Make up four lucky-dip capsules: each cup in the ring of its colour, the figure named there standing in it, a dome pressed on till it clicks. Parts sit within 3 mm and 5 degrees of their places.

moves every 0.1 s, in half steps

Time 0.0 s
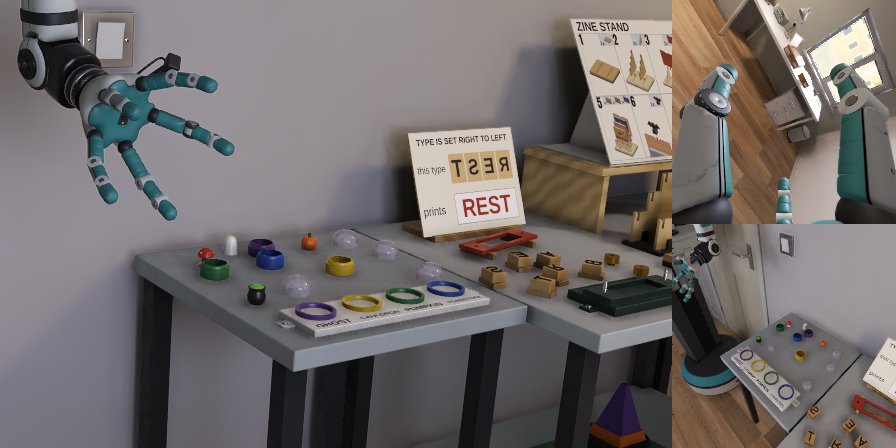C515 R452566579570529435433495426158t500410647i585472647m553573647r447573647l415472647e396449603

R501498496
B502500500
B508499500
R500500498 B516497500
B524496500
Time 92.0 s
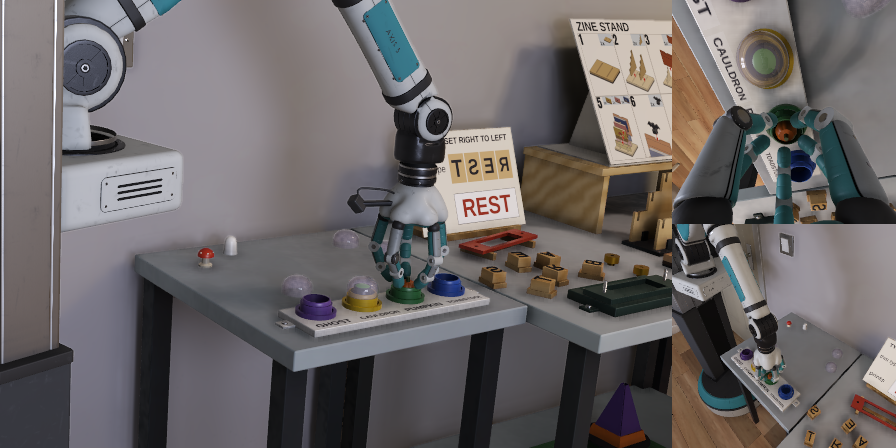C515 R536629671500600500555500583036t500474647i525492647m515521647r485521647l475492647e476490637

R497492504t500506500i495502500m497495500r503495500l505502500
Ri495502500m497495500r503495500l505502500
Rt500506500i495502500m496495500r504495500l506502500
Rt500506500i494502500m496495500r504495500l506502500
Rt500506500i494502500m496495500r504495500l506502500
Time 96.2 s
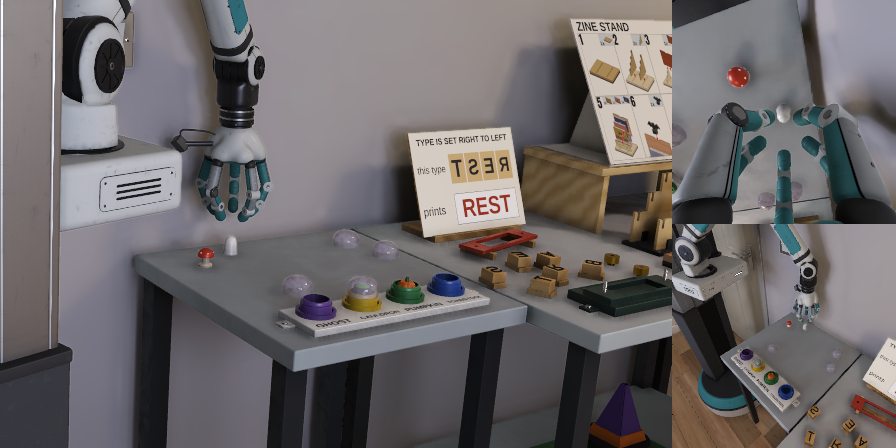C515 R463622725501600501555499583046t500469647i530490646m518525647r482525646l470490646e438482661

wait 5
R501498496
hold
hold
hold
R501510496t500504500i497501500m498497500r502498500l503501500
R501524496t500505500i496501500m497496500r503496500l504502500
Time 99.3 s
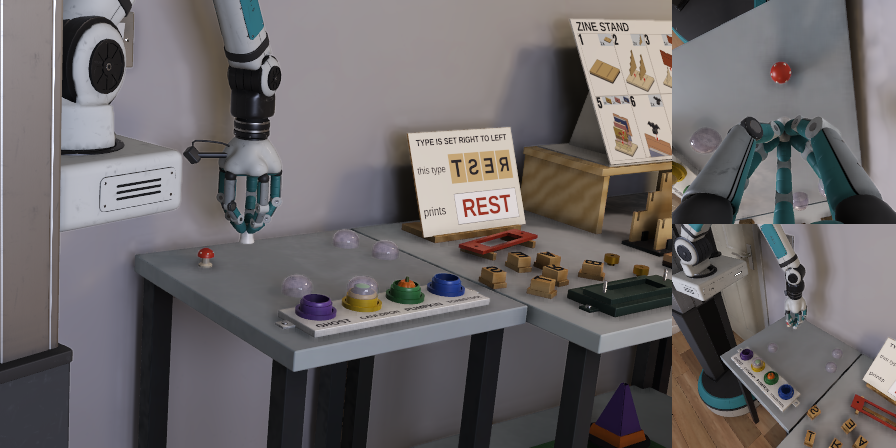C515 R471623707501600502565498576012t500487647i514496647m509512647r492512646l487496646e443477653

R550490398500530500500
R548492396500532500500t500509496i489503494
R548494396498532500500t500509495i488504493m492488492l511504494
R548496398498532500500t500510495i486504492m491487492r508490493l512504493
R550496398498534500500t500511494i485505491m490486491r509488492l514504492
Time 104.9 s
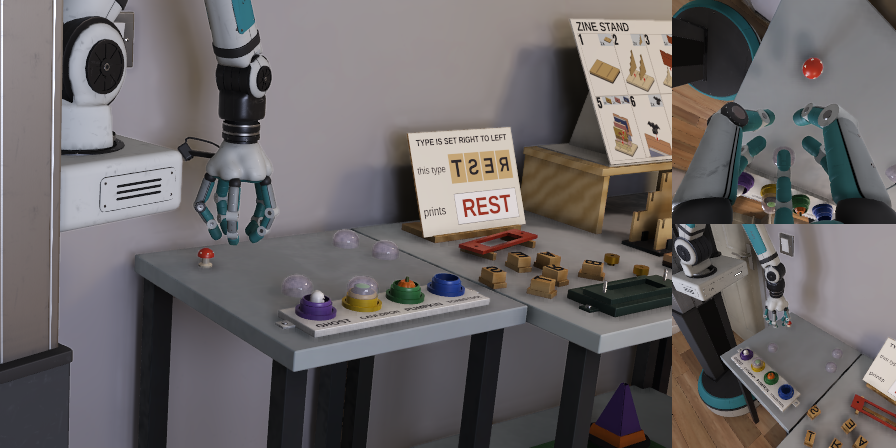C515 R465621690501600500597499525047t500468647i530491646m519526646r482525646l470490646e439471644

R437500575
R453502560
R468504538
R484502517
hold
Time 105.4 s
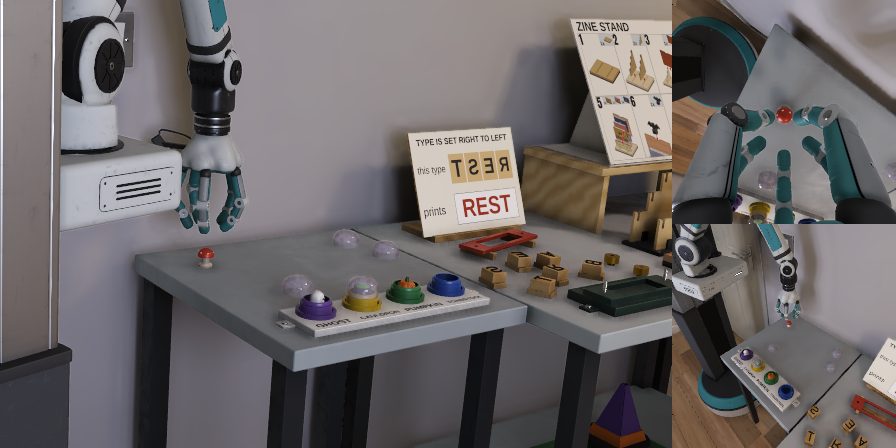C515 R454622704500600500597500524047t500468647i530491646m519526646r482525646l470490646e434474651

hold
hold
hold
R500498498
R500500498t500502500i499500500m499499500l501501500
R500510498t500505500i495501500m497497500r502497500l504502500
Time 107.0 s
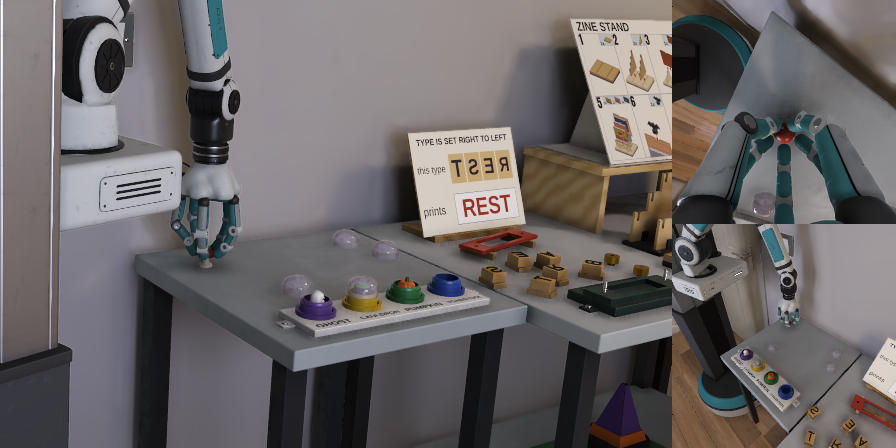C515 R454633704500600500597500525026t500481647i519494647m513518647r487518647l480493647e437481659

Rt500506500i494502500m497496500r503495500l505502500
Rt500505500i494502500m497496500r503495500l505502500
Rt500500499i499500499r501500499l505502499
R500498498t500505497i493502496m496495497r504494496l506502497
R505484497t500510494i487504492m493490493r508488492l512503493
R511466494t500514492i480506488m489485488r512484489l517505489
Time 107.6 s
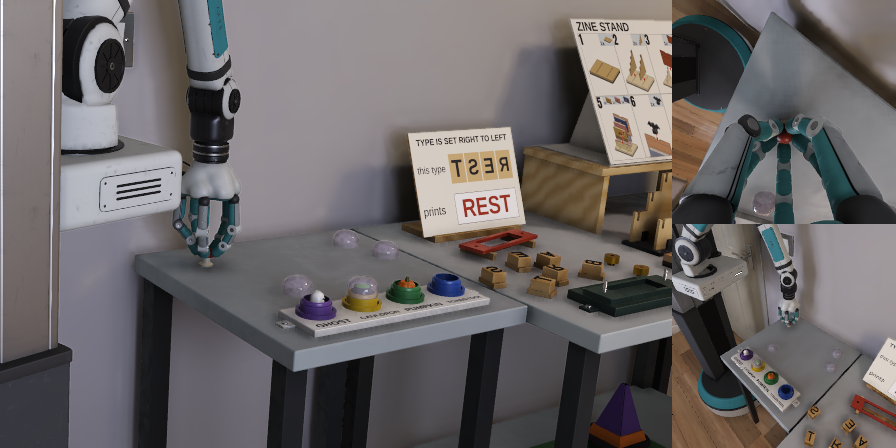C515 R454632704500600500597500525018t500485647i515495647m510514647r489514647l484495647e437480658

R541456488m489485489r512484489l518506489
R575456483t500513493l517506489
R600466480
R609480478
R612488474
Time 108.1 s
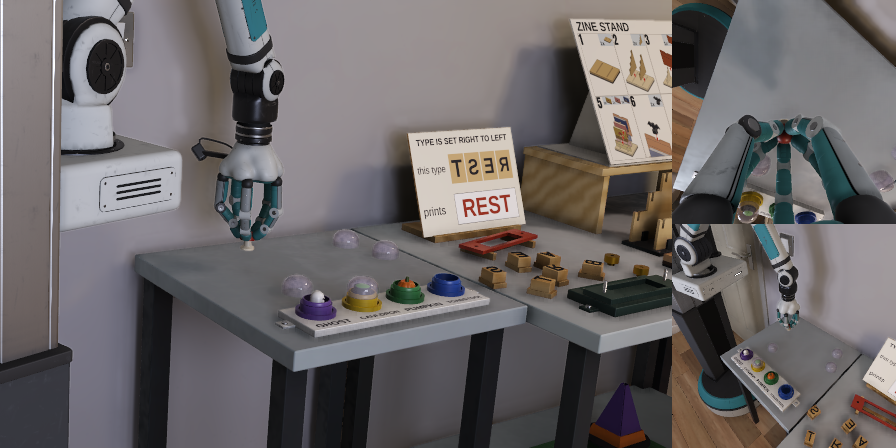C515 R474623700500600500597500525016t500485646i515495647m510514646r490514646l485495646e445476650

R612490474
R612492474
R611494476
R613494477
R614496475
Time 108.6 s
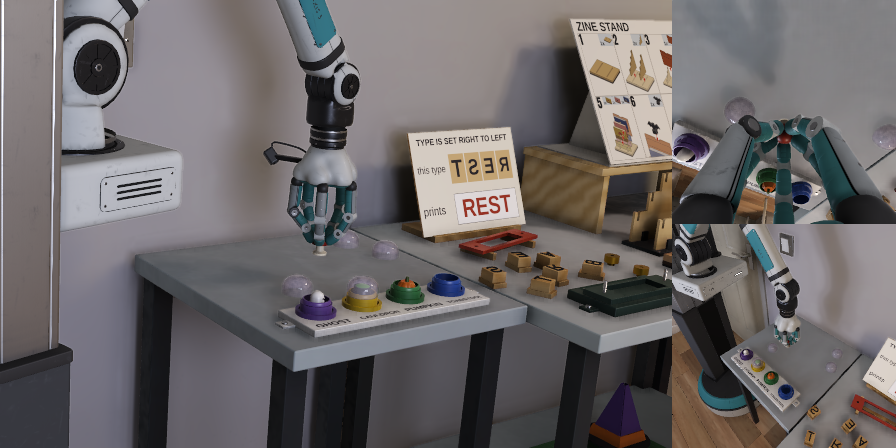C515 R504622694499600500597500525016t500485646i515495647m510514646r490514646l485495646e459481646

R612496474
R611498476
R611498476
R611498476
R609498478
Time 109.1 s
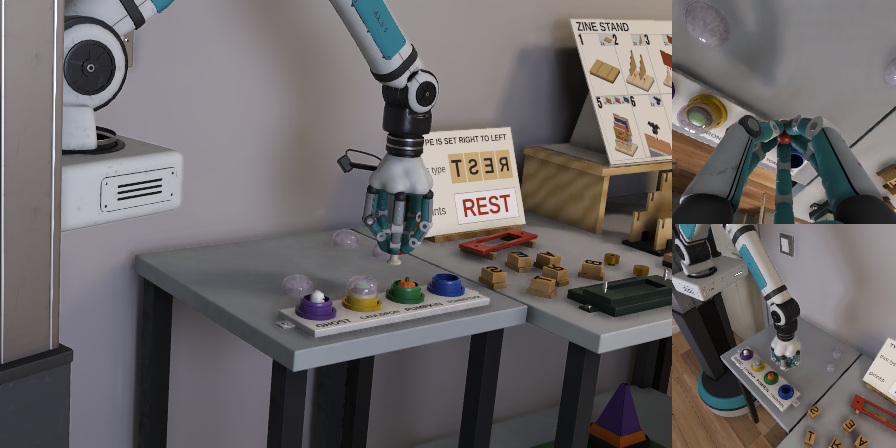C515 R534621688499600500597501525016t500485646i515495647m510514646r490514646l485495646e473491643

R603500478
R579502482
R554502487
R526500493
hold
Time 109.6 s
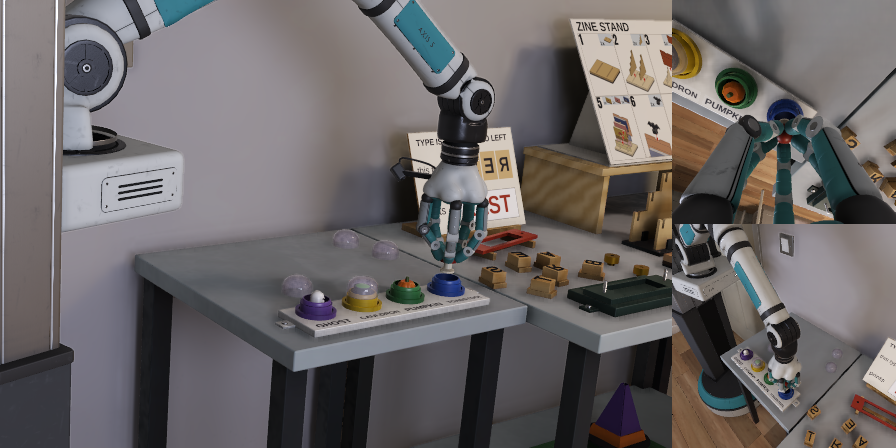C515 R553622684499600500597500525016t500485646i515495647m510514646r490514646l485495646e482500641

Rm491485489
R498498500
hold
hold
hold
R498508500
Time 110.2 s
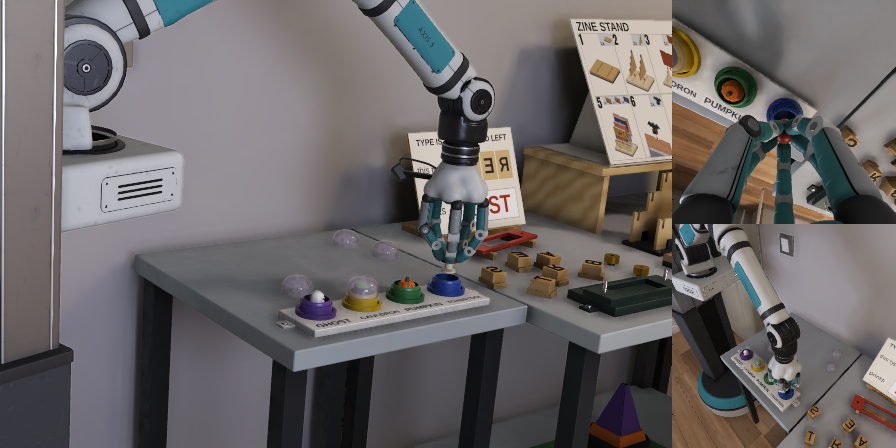C515 R553622684500600500597500525016t500485646i515495647m510513646r490514646l485495646e482500641

R498518500
R498524500
R500524498
R500520498
R498514498t500510495i486504492m493489493r508489493l513505492
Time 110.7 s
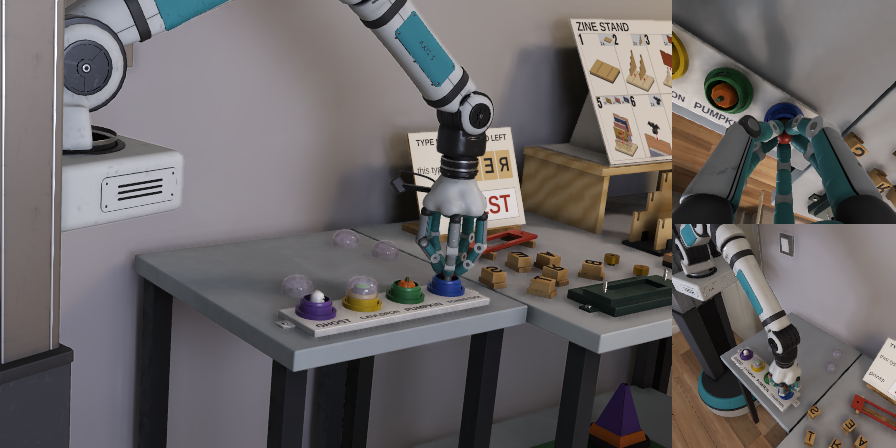C515 R553628684500600500597500525016t500485646i515495647m510513646r490514646l485495646e483504643

Rt500503499i495502498m497496498r503496498l505502498
R498500500t500499500i501500500m500501500r500501500l499500500
hold
Rt500499499m500500499r500500499
Ri500500499m501500499r500500499l499500499
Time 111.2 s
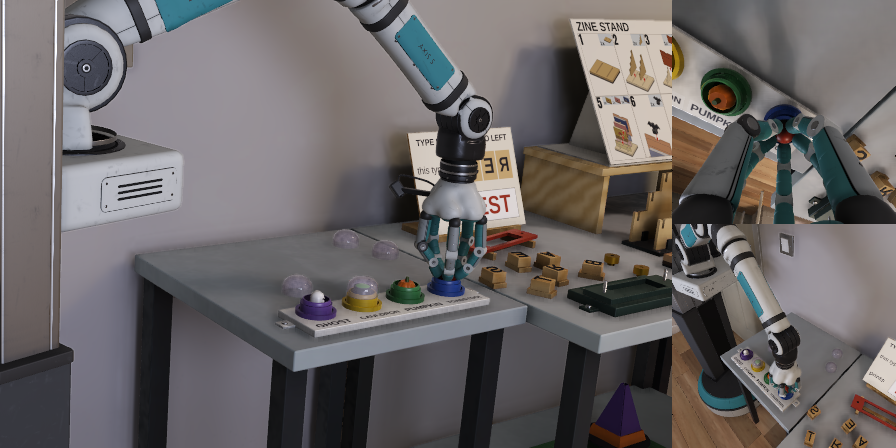C515 R553629684500600500597500525020t500483647i516495647m511515647r489515647l483495647e484504643

R498496498t500497499i503499499m502502499r498502499l497499499
Rt500493500i508497499m504506500r496506500l493498499
R498494498t500492500i509497499m505507500r495507500l493497500
Ri506498501m503505501r497504501
Ri503499501m501502501l497499501
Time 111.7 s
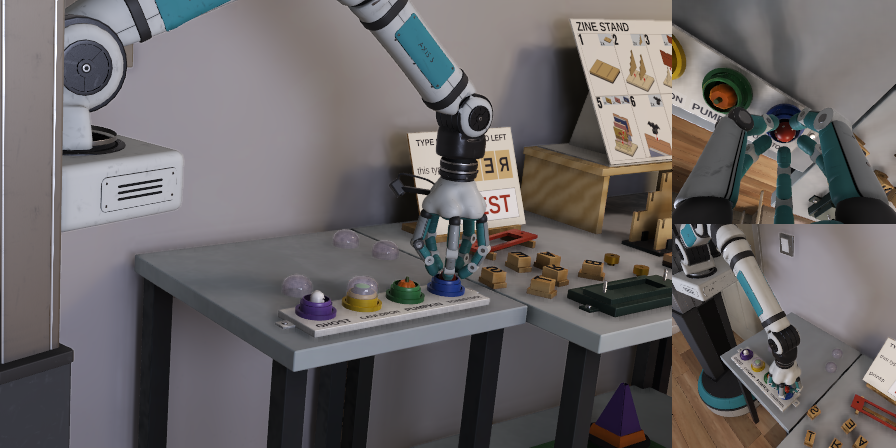C515 R553629684500600500597500525034t500476646i523492646m515520646r485521646l477493646e483504643

hold
hold
R498486502t500496501i503499500m502502500r498503500l496499500
R494472509t500492501i506498500m504505500r496505500l493498500
R484468536t500491500i508497500m505507500r495507500l492497500
R472472564
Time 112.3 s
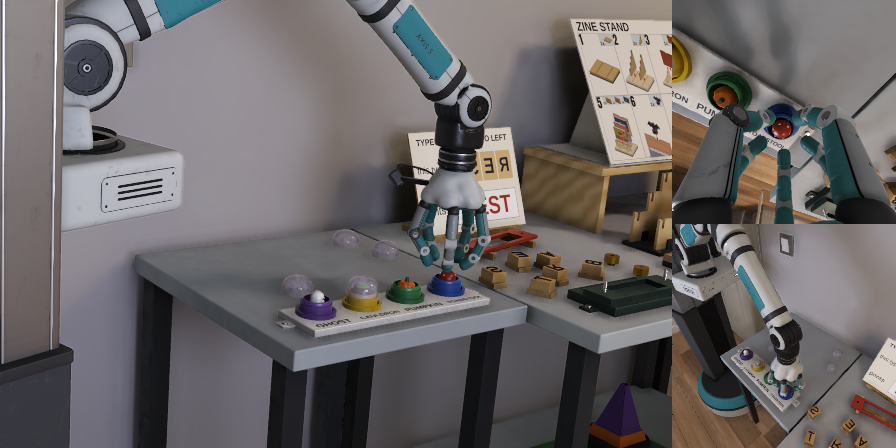C515 R552625686500600500597500525044t500470647i528491647m518524647r482524647l471491647e482502643

R464478584
R462484592
R460492592
R462494592
R462494592
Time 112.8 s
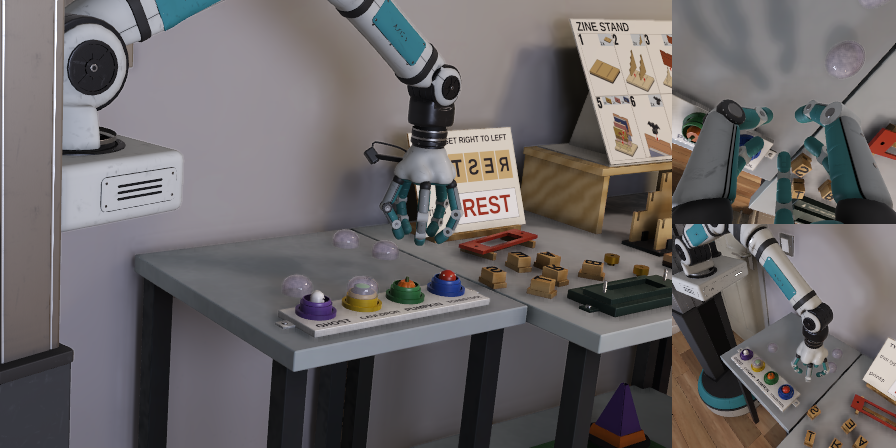C515 R542621712500600500597500525054t500465646i533489647m521529647r479528647l467489647e476505654

R462496592
R463498588
R464502582
R473502562
R481502541
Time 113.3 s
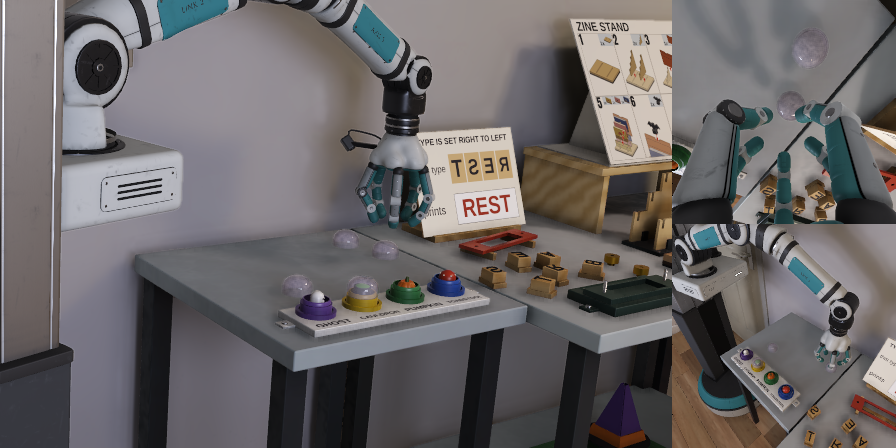C515 R533621734500600500597500524054t500465646i533489647m521529647r479528647l467489647e472515665

R492500519
hold
hold
hold
hold
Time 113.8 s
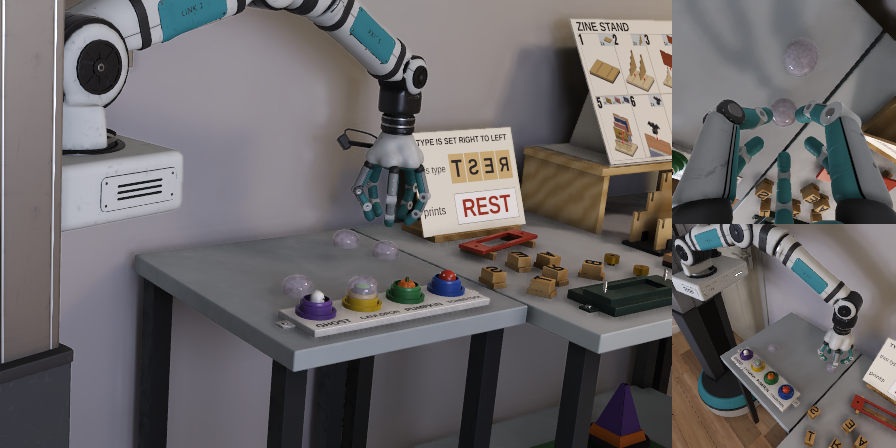C515 R532622737500600500597500525054t500465646i533489647m521529647r479528647l467489647e471517666

hold
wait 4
R499512496
R499528496
R499548496
R500558498t500501501i498501500m499498500r502498500l502501500
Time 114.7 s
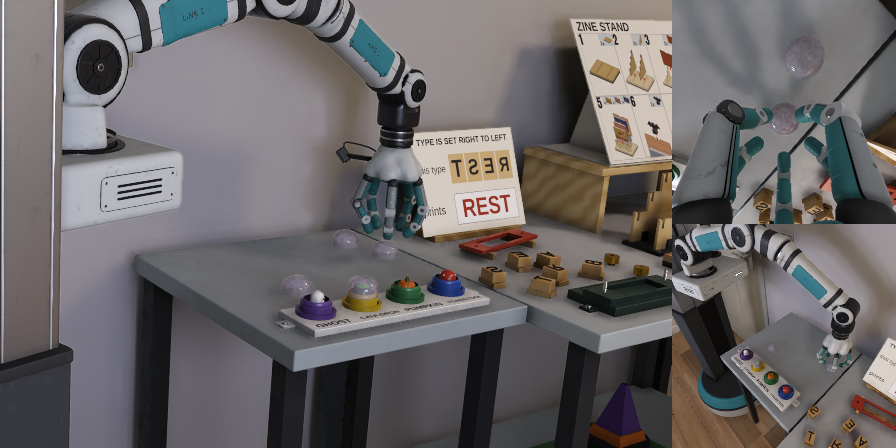C515 R532628737500600500597500525054t500465646i533489647m521529647r479528647l467489647e472520667

R500550498t500504501i495502500m497495500r504495500l505502500
R500530498t500505500i495502500
R499512496t500506500i494502500m496495500r504495500l505502500
Rt500506500i494502500m496495500r504495500l505502500
Rt500506500i499500500m496495500r504495500l505502500
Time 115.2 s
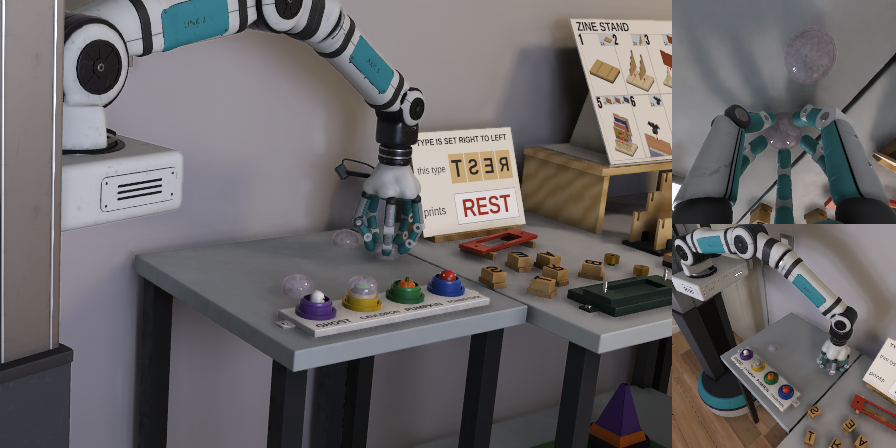C515 R532635737500600500597500525042t500471647i528491647m517523647r483523648l472491647e473525668

Rt500503498i495502498m497496498r503495497l505501498
Rt500509495i487504493m492489493r508488493l512504494
Rt500514492i479507489m488483488r512482488l519506489
Rt500516492i478507488m487482488r513481488l521507488
Rt500515493i479507489m488483489l520507489
R498496498r512482489l520507490
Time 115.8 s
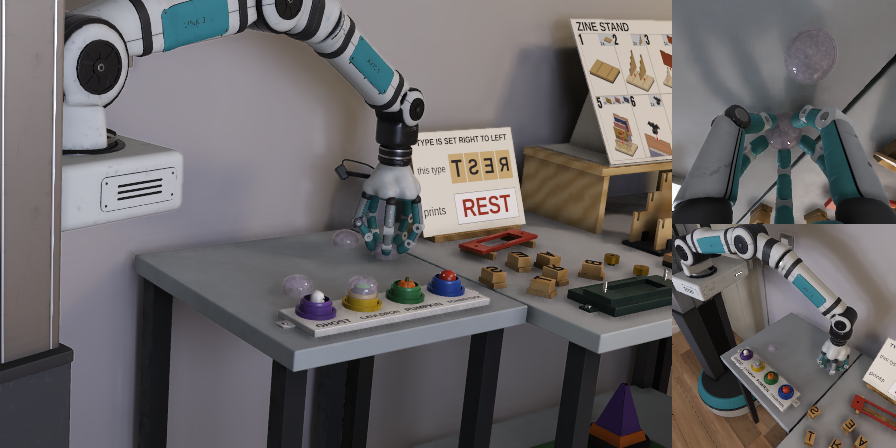C515 R532636737500600500597500525037t500473646i526491646m516521646r485521646l474491646e473526668

R501482496
R502466492
R510448471
R519440447
R532448423
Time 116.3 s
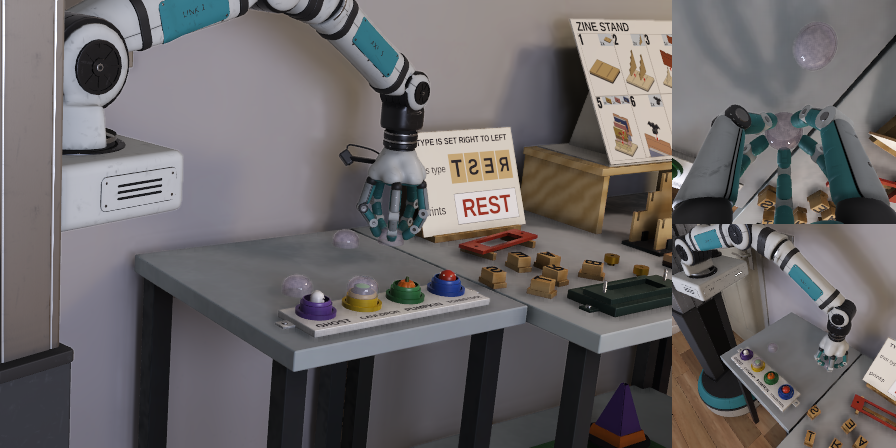C515 R534626731500600500597500525037t500473646i526491646m516521646r485522646l474491646e473516664

R538466408
R540482398
R540488398
R540492398
R539494400
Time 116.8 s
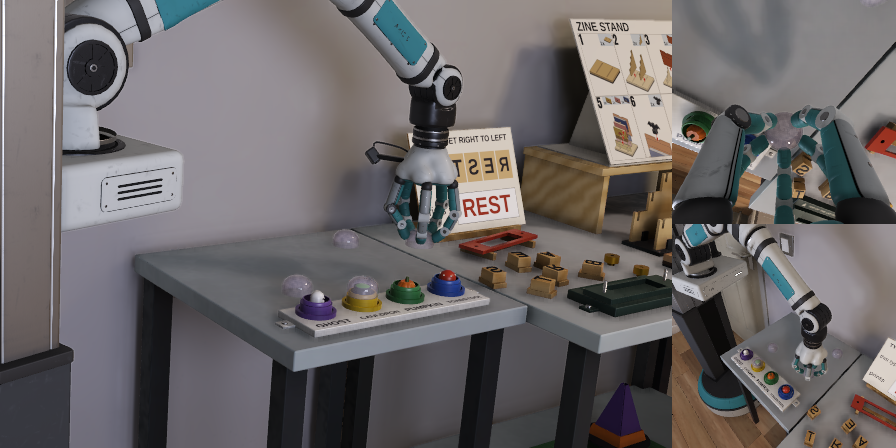C515 R544621708500600501597500525037t500473646i526491646m516521646r485522646l474491646e477503651

R539496402
R536500407
R527502428
R518504451
R509500475
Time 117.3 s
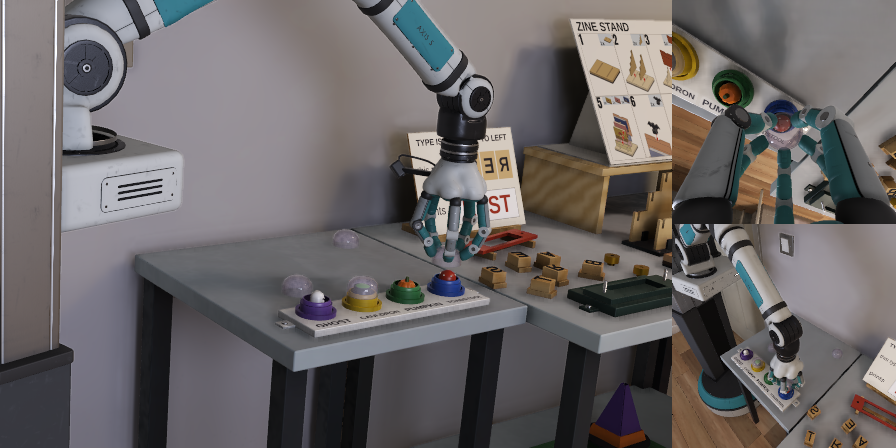C515 R553621686500600501597500525037t500473646i526491646m516521646r485522646l474491646e482500642

R502498490498500500500
hold
hold
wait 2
Ri480508490l520508490
R498498500
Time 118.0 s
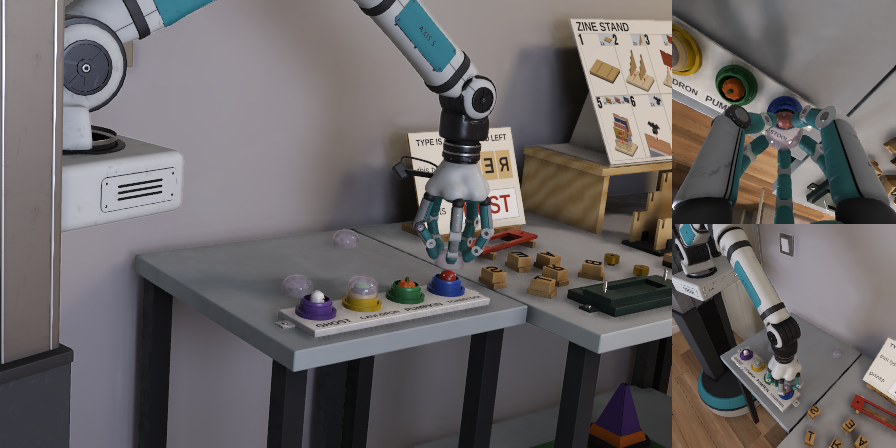C515 R554622684500600500597500525037t500473646i526491646m516522646r485522646l474491646e482500641

R498500502
hold
R498498500
hold
hold
R498508498
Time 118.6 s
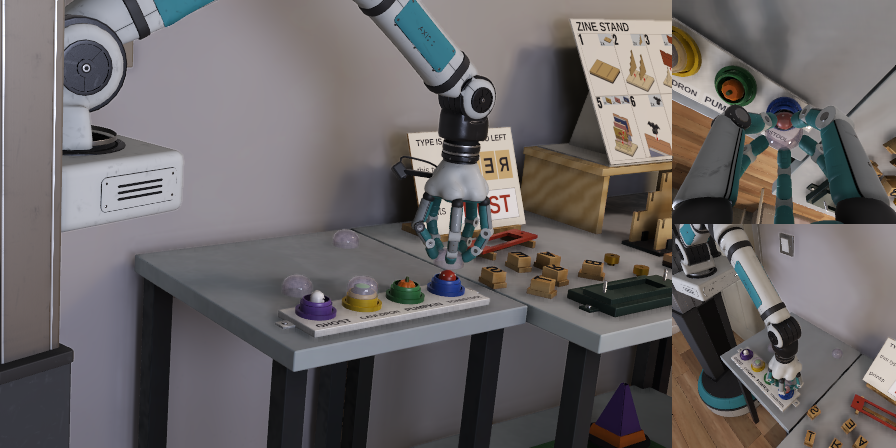C515 R553622684500600500597500525037t500473646i526491646m516522646r485522646l474492646e482500642

R498518500
R498524500
R498522500m489482490l520508489
R498516498
R500512498
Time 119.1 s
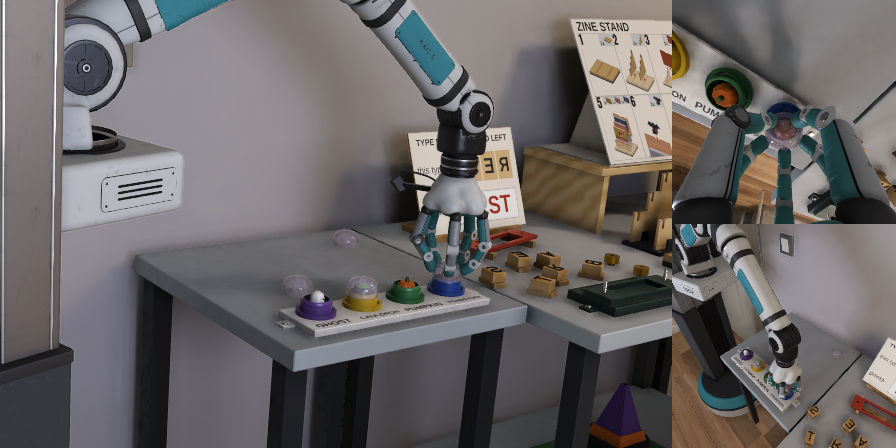C515 R553628684500600500597500525038t500473646i526491646m516521646r485522646l474492646e483503643

R500514498
R498516498
R498522500
R498528500
R498528498i479507489m487483489r512482489l520506490
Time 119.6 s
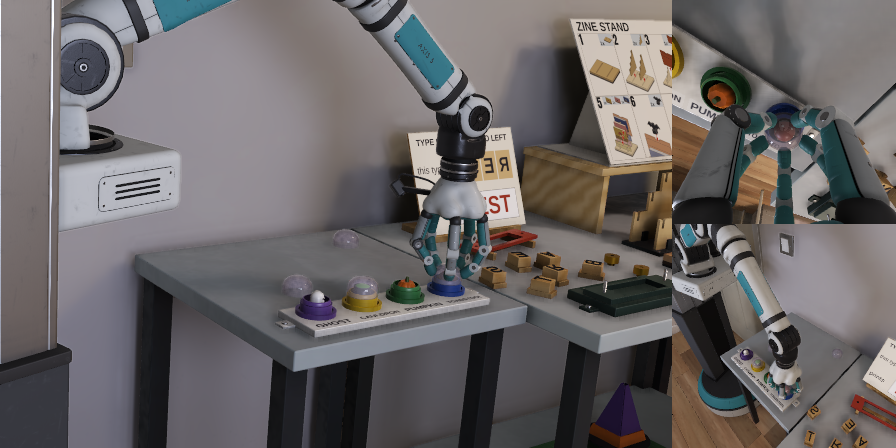C515 R553629684501600500597499525037t500473646i526491646m516521646r485521646l474492646e484505643

hold
hold
R496512497
R496498497
R498492498
R498488498
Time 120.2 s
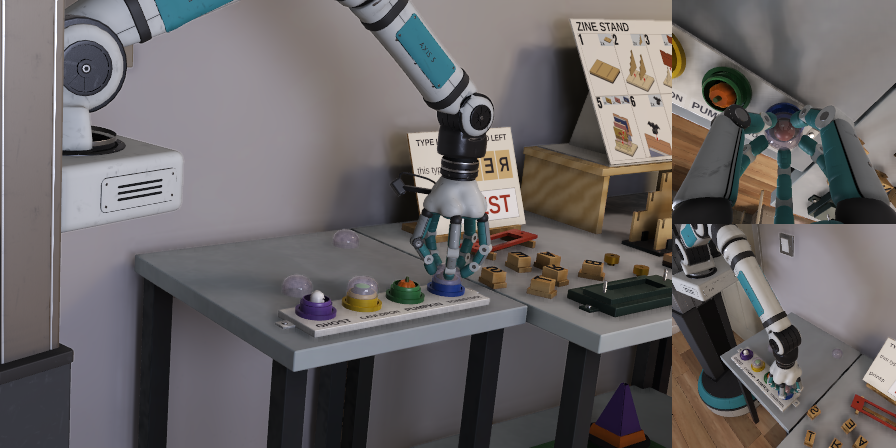C515 R553628685500600500597500525037t500473646i526491646m516521646r485521646l474491646e484504643

hold
hold
hold
hold
hold
R496502499
